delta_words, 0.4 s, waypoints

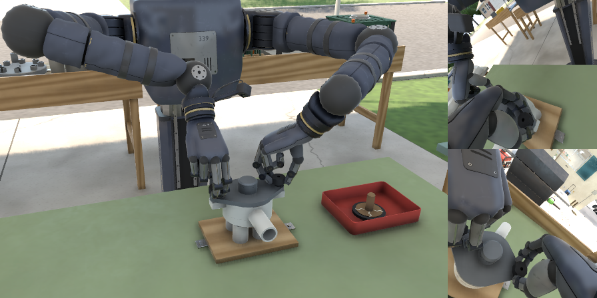R -15 425 736, 0 100 0, 28 0 -96, 20, tips 14 29 124, 24 64 125, 6 64 125, -10 43 56, -22 42 51. L 115 425 777, 0 100 0, 94 0 -34, 20, tips 17 -29 124, 25 -64 125, 5 -64 125, -10 -42 56, -22 -42 51. Base. Camera 558, 0 42 91, 100 0 0

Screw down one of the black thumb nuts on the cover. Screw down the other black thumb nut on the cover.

R up 1 near 2 cw 35 close 15t506529489i497487495m499488495r500500500l500500500 L left 1 up 1 away 1 cw 35 close 15t499473490i497513496m501511496r500499499l500500500 B500500500
